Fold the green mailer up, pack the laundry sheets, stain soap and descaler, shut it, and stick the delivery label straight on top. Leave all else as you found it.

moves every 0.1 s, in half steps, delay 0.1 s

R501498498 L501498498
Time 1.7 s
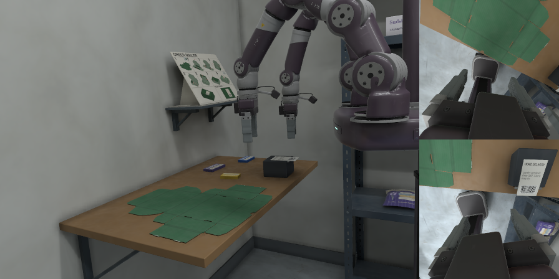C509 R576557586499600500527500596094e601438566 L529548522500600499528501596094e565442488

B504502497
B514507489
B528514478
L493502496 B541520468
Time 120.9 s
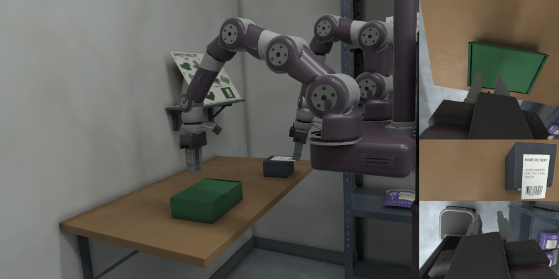C509 R580579585484596524534482592037e607461553 L481572525497600499552503585030e521467493

R548512607541456484500e533546522 L482494496e490506499
R545512599541452486500e531544534 Le497502501
R537510591539450490500e530540544 L503498499500500500500
R527510577540448494500e533540545 Le501502498
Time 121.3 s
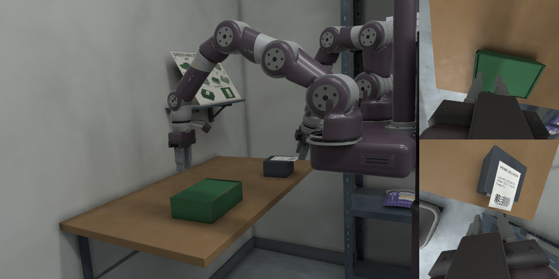C509 R590583610482586547497452587037e614470559 L472569523497600502548500588030e518469491

R519508561538446500500
R514504541536446506500
R510504520534446511500
R506498502536448518500
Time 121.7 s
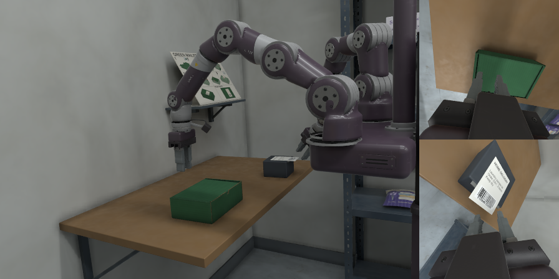C509 R594585624463573558467432565037e622478568 L472569523497600501548500588030e518469491

R503492486534450524500
R503482467532452530500
R503474453531456534500
R506472451527466532500
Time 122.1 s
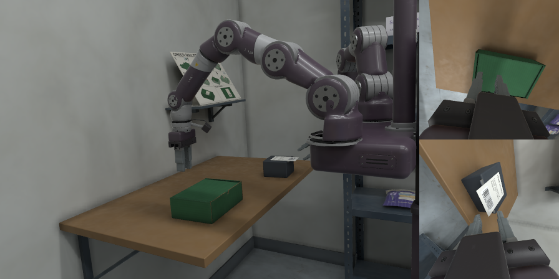C509 R595584622433552553461414534037e634488574 L472569523497600501548500588030e518469491

R506474458519476525500 L501498498
R504484474509486516500
R501492490504494508500
hold
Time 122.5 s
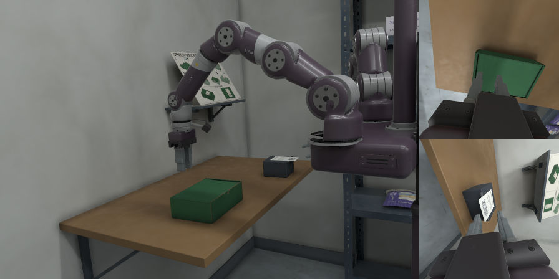C509 R596580614417533545471406516037e643494575 L472569524497600501548500588030e518469491

hold
hold
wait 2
R499498497 L499500497
hold
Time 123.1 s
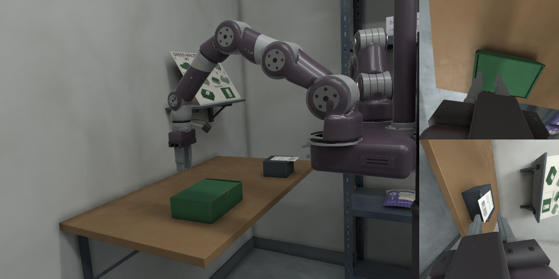C509 R596580614416531544473405515037e643495576 L472569524497600501548500588030e518469491

hold
hold
R482516509503502503500
R463534521506502508500
R456542525506502508500 L501498498
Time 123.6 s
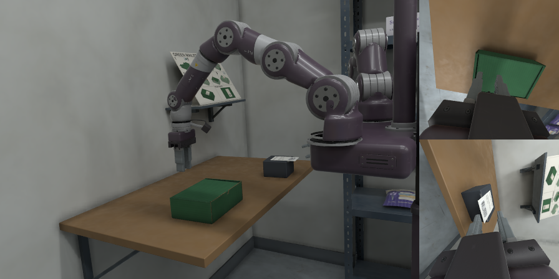C509 R595581615416530545474405514037e642497576 L472569523497600501548500588030e518469491

R460536525504502506500
R464526520
R467514516
R480504510
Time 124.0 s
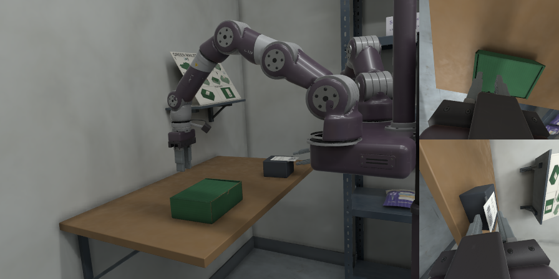C509 R586589620415524546479403512037e636508580 L472569524497600501548500588030e518469491

L501498498
hold
R501498496500500500464
hold
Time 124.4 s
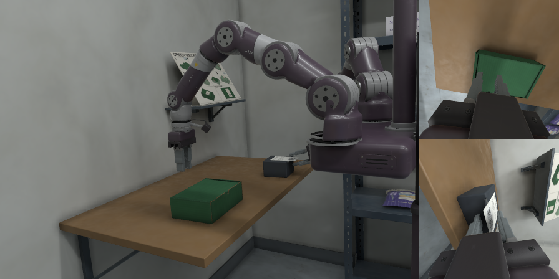C509 R583589622415524546478403512037e633508581 L472569524497600501548500588030e518469491

hold
hold
hold
hold
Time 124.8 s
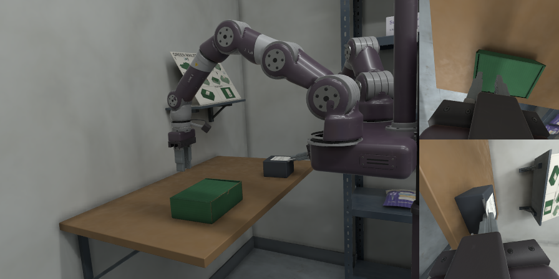C509 R583588622415523547480403510000e633508581 L472569523497600502548500588030e518469491

R501506498
R506492494
R510476491
R504462480
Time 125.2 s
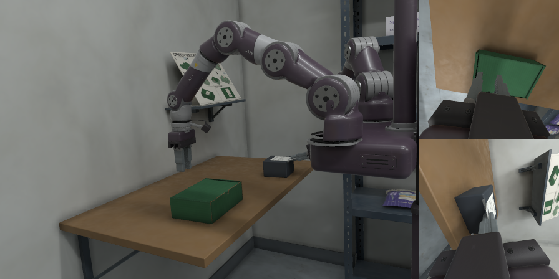C509 R583588622415523547479403511000e633508581 L472569524497600501548500588030e518469491

R489456469500500500500
R463456452e468456489 Le499500502
R442458440e449456487 Le497500501
R430464432e435462487 Le498500499
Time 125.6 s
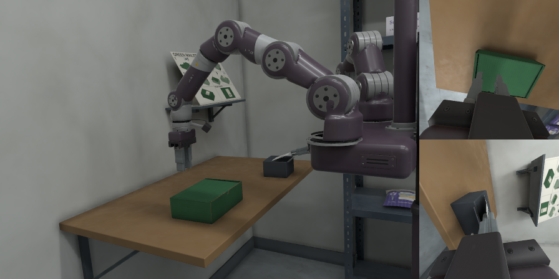C509 R582581617415524547479403512000e631498578 L472569524497600501548500588030e518469491

R425468428e423468478 Le498502499
R426476426e417478470 Le500502500
R424482424e406486466 Le500502500
R423490421502498501500e403494457
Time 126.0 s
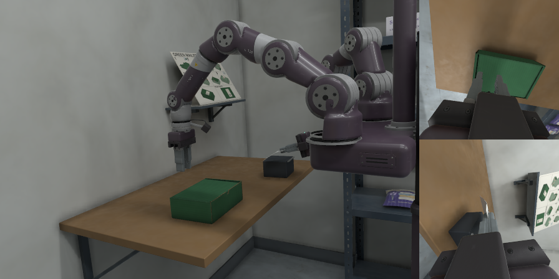C509 R566573601415525547479403512000e616491573 L472569524497600501548500588030e518469491

R422496423e402500440
R422500423e407502425
R420500423500500500500e415502413
R422498423e427498408
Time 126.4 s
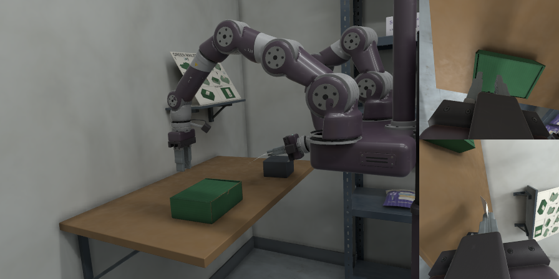C509 R549572585415524547479403511000e596491561 L472569524497600501548500588030e518469491

R422498423e436498409
R422498423
R422498425502500501500
R422498425
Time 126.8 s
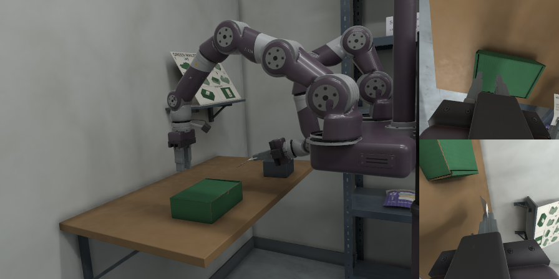C509 R535572571415524547479403512000e583491541 L472569523497600501548500588030e518469491

R422500423
R422500423
R422498423
R424498426
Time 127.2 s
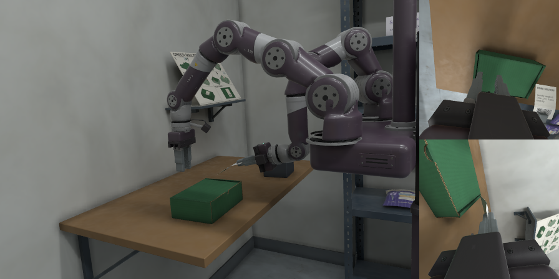C509 R516573552415523547479403511000e577492525 L472569523497600501548500588030e518469491

R424498426
R422500425501498498500
R429498430
R456498456
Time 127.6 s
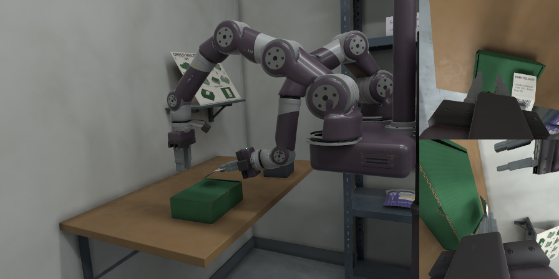C509 R500573536415524547479403511000e572495514 L472569523497600502548500588030e518469491

R485498482
hold
hold
hold
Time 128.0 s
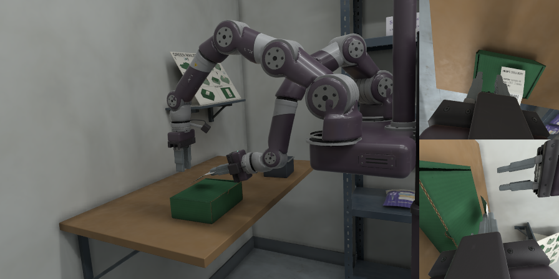C509 R494573530415524547478403511000e571497510 L472569523497600502548500588030e518469491

hold
R503496503
R504496506 L504498501
hold
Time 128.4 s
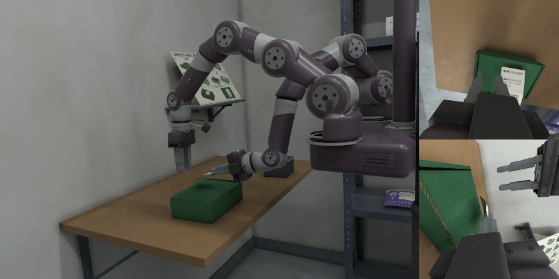C509 R494573530415524547478403511000e571497510 L472569523497600502548500588030e518469491

hold
hold
R497516495499502502500 L513510517
R495536490 L524524535
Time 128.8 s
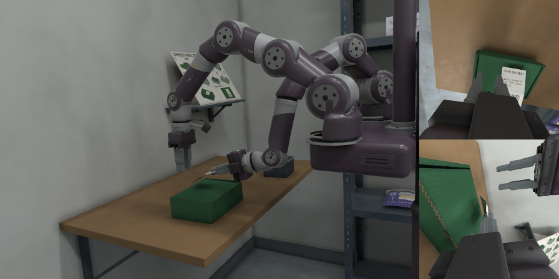C509 R494573531415524547478403511000e571496511 L472569523497600502548500588030e518469491

R501546490498502499500 L530532544
R509544492498502499500 L528530543
R513540494 L528534541
R510532495 L527538539
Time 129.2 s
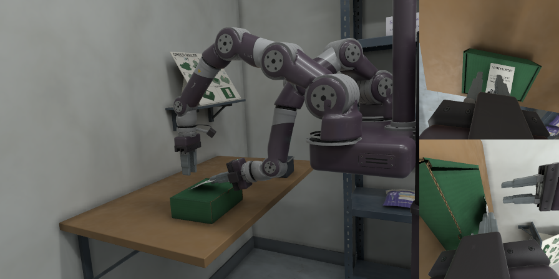C509 R494581529416525548479403512000e569504508 L476575531497600501548500588030e519473497

R507518498 L523556533497500495500
L518570527496502492500
L511562516498500493500
L504538506500500500500
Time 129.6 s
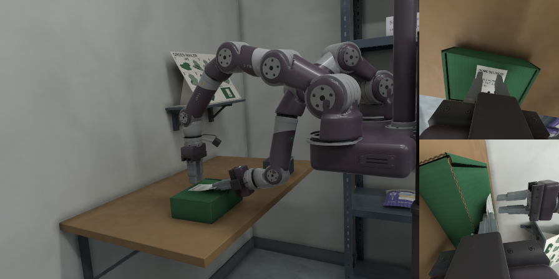C509 R495586528416524548479403512000e569509508 L480585538500600500548501588030e519483503

R503498499 L503516499507500511500
L503512497511500518500
L503510499508500513500
R504498499500500500512
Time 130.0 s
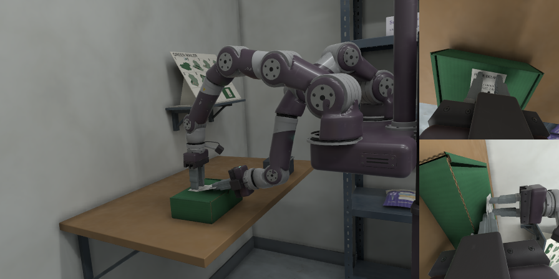C509 R494586529416524548479403512000e568509508 L481590539494600503548500588030e519484504

R503494499
R505488497
R523484489
R541482486 L503508497
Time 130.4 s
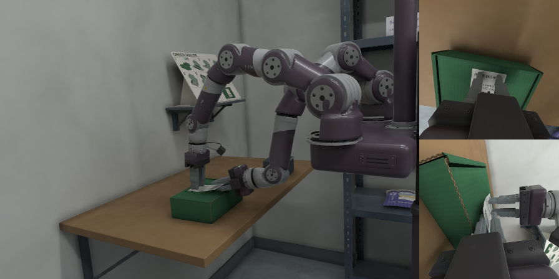C509 R495585528416524548479403513012e569508508 L481590539492600504548500588030e520483504

R547484518 L503494497497500495500
R549488561500498500528 L511482493495500490500
R552488585 L534484482496500488500
R552484589 L560500467494500487500
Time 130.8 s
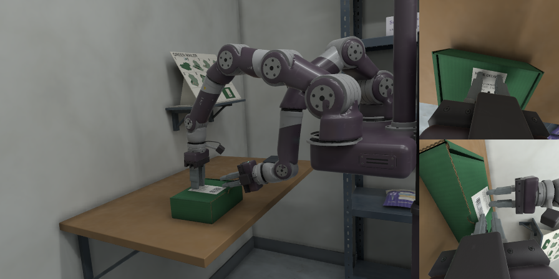C509 R503582532416525547479403513030e571503510 L481589539496600502548500588030e520483504

R549478588501500503500 L551516473
R544476589e519478574 L523520489498500499500
R538474589 L503514499505500510500
R537474591 L501510498509500516500
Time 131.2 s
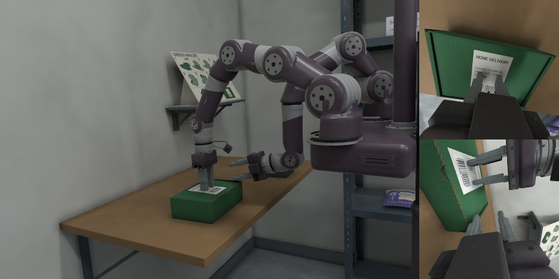C509 R513579551415524547479403512040e574498524 L490591534500600500548500588030e521480503

R537472591 L503494497506500508500
R533474583 L511482493497500495500
R523482552 L534486480494500487500
L560500465494500487500
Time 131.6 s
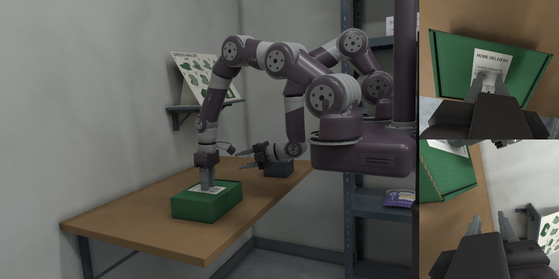C509 R520573570415524547479403512040e579492540 L490590534495600502548500587030e523477503

L548516470496500492500
L522522486
R500500500 L503518497504500508500
R499500502498500499500 L500508500509500516500
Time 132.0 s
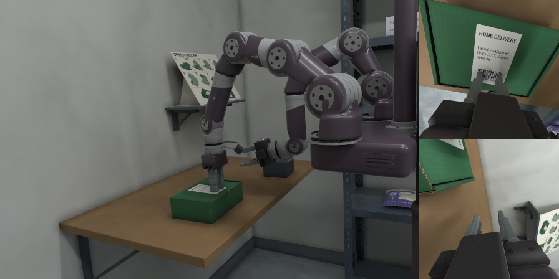C509 R521572572415524547479403511040e580491542 L498591529501600500548500588030e524475502

L502478501506500508500
L499444496499500496500
L489422482496500492500
L480424459
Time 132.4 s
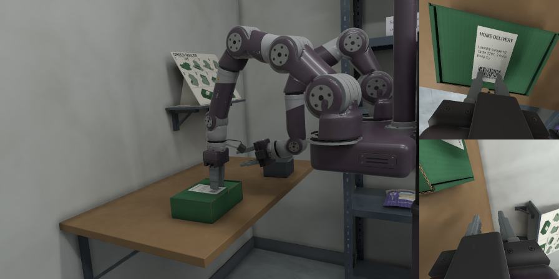C509 R521573573415524547479403512040e580491542 L498586529495600503548500588030e527470500

L469438441
L460452430500500500500
L456464424
L456466424
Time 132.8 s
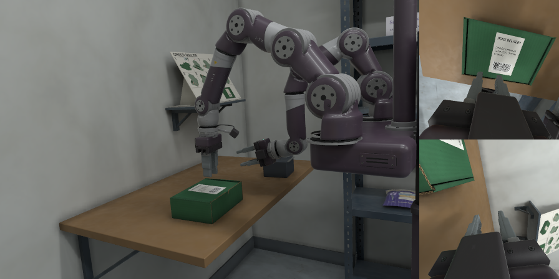C509 R521572572415524547479403512040e580491542 L493574519497600502548499587030e527461490

L457466422
L461468428
L474478451
hold
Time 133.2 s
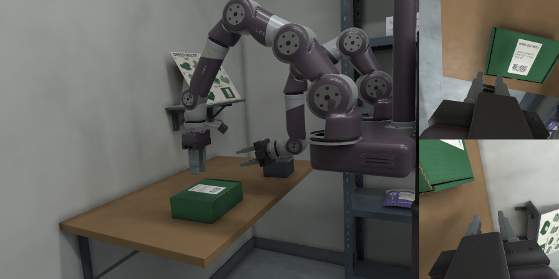C509 R521572572415524547479403512040e580491542 L484567503497600503549499587030e525456480

R502500501
hold
hold
hold
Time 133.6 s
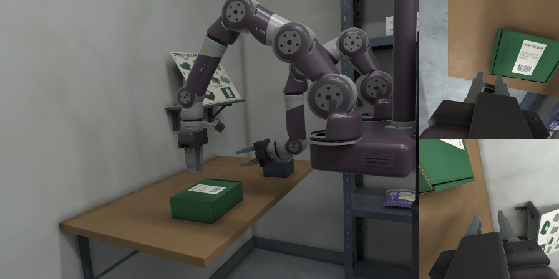C509 R521573572415524547479403512040e580491542 L483566501497600502548499588030e524456479

R503498497
hold
hold
hold
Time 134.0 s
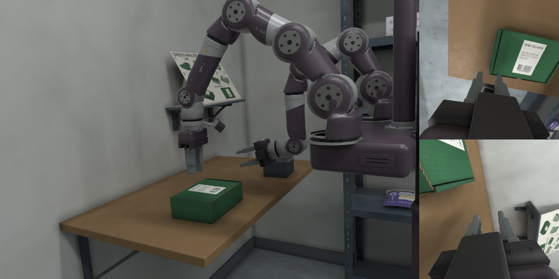C509 R521572572415524547479403512040e580491542 L483566501497600502548500588030e524456478

hold
L503498499
hold
hold
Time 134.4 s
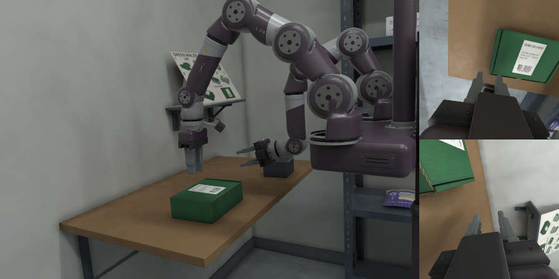C509 R521572572415524547479403512040e580491542 L483566501497600502548500588030e524456478

hold
hold
hold
hold
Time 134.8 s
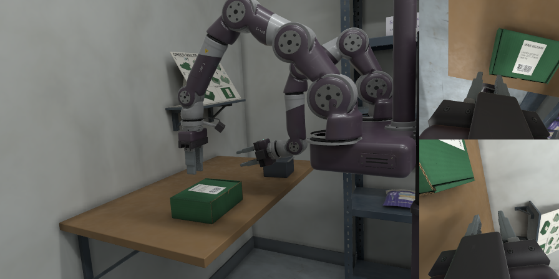C509 R521572572415524547479403512040e580491542 L483566501497600502548500588030e524456478

done
